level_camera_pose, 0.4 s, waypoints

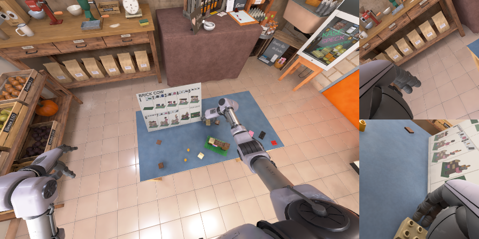R 218 823 418, 0 100 0, -100 0 3, 42, tips 15 18 124, 23 75 126, 5 76 125, -11 40 66, -27 38 60. L -457 535 80, 0 100 0, 39 0 -92, 96, tips 15 12 123, 26 -105 124, 5 -106 125, -16 -106 122, -40 -102 103. Base. Head -23 62. Camera 842, 0 88 47, 100 0 0
R555706354500600500400500503042t500500500i500500500m500500500r500500500l500500500 L386634270500600500539500408096t500500500i500500500m500500500r500500500l500500500 B500500500 E500500

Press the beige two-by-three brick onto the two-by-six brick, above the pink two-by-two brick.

R555706355500600500400500503033t500504500i499494499m500495500 E501500
